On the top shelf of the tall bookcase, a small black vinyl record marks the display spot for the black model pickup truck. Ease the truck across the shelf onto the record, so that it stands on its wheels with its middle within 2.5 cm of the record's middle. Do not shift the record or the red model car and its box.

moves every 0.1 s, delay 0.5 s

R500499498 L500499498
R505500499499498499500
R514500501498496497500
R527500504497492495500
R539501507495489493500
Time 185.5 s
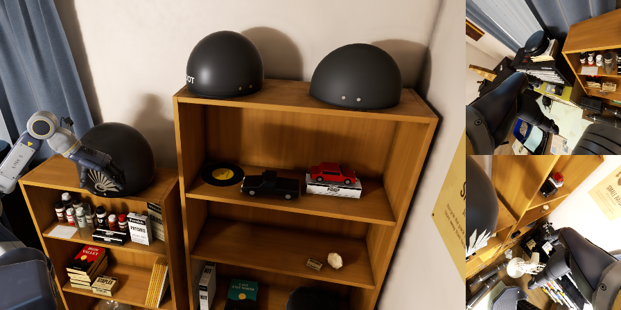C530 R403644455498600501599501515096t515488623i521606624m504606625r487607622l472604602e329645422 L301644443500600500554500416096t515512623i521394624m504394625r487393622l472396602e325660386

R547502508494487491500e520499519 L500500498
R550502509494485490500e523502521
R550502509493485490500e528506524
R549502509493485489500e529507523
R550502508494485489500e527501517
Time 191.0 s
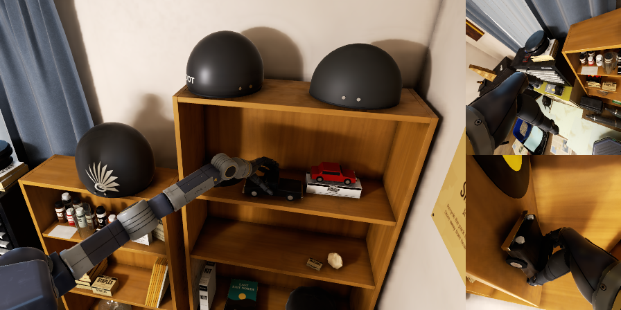C530 R537668494576565497517485597087t513495625i522601626m504594625r487597622l472598606e434658429 L301644443500600500554500416096t515512623i521394624m504394625r487393622l472396602e325660386

Rt499538500m500489500
hold
Rt496538500r501496500
hold
R497496496
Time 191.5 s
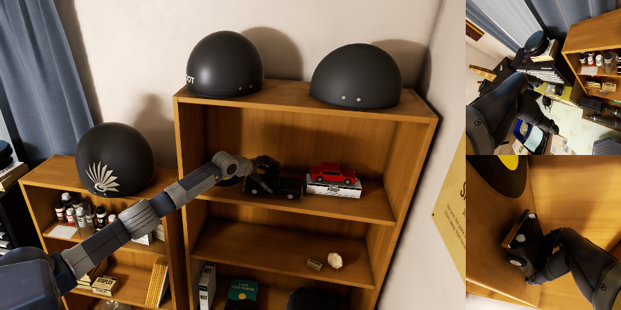C530 R538667495576565497517485597084t517496625i521596626m504593625r487595622l472594608e435657428 L301644444500600500554500416096t515512623i521394624m504394625r487393622l472396602e325660386

R496494495
R495492495
R495491495t496537500
R495492495
hold
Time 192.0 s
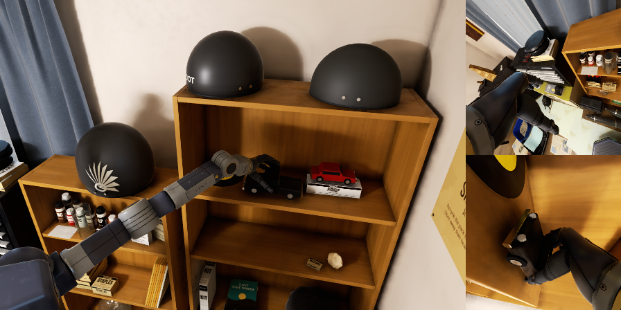C530 R537666494576565497517485597084t517496625i521596626m504593625r488595622l472594608e435656427 L301644444500600500554500416096t515512623i521394624m504394625r487393622l472396602e325660386

hold
hold
Rt495537500
hold
R496497496500499499500
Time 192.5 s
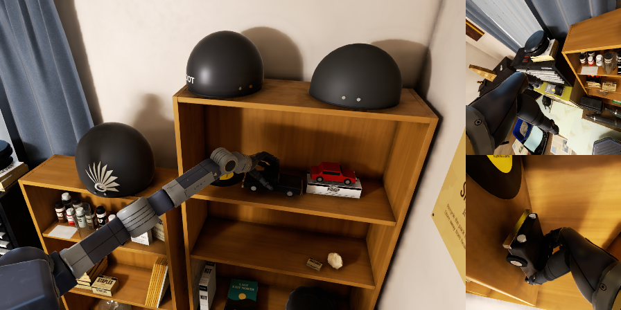C530 R537663494576565497517485597084t516496625i521596626m504593625r488595622l472594608e434655428 L301644444500600500554500416096t515512623i521394624m504394625r487393622l472396602e325660386

R492497499498498497500
R486498504496496496500
R477498509497492497500
R470498512499488499500
R467498513500487499500
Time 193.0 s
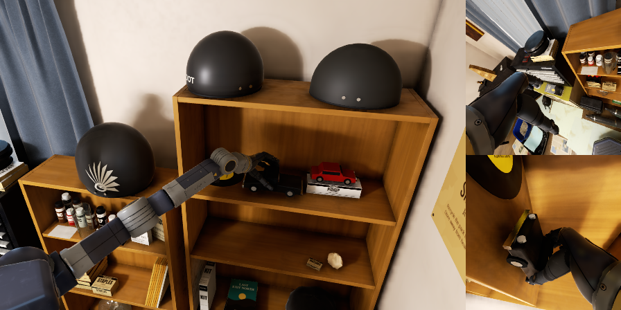C530 R537663494576565497517485597084t515496625i522596626m504593625r488595622l472594608e434655428 L301644444500600500554500416096t515512623i521394624m504394625r487393622l472396602e325660386

R467498513500487499500e481501514
R468498513500486500500
R469497513500486500500
R469497513500486500500t498536500i499483502m501489500r500494501
R468497514500486500500
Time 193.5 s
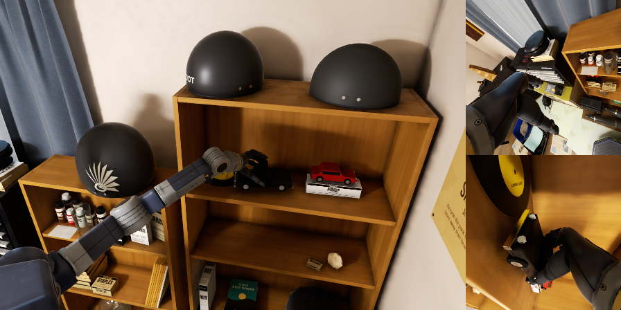C530 R527663500578562506501488599084t514496625i522596626m504593626r488596622l472594608e426660435 L301644444500600500554500416096t515512623i521394624m504394625r487393622l472396602e325660386

R469497514500487500500
R470498513500487501500
R472498512500488501500
R477497509500490500500
R483497505500493500500
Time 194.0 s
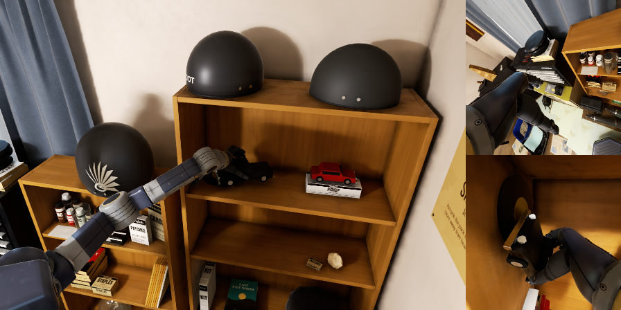C530 R509663510574561527475488596084t514496625i522596626m505593626r488595622l472594608e416661442 L301644444500600500554500416096t515512623i521394624m504394625r487393622l472396602e325660386

R489498502500496500500
R495503499501498500500e499500501
R498508498e498503501
R499508497
R498508497t499525502i499488502m500492500r501497500
